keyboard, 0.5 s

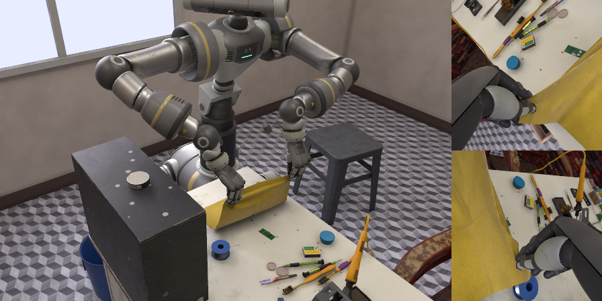R 19 756 933, -13 99 2, 90 12 -42, 0, tips 11 36 105, 17 42 105, 2 43 107, -11 39 102, -24 40 91. L 205 751 1052, -13 95 27, -43 -30 85, 0, tips 14 -43 103, 19 -55 108, 3 -45 107, -11 -38 102, -23 -39 92. Camera 889, 0 54 84, 100 0 0

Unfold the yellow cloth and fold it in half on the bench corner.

R> d29 f57 s39 k5 e4 l1 L> d29 f61 s41 i2 j1
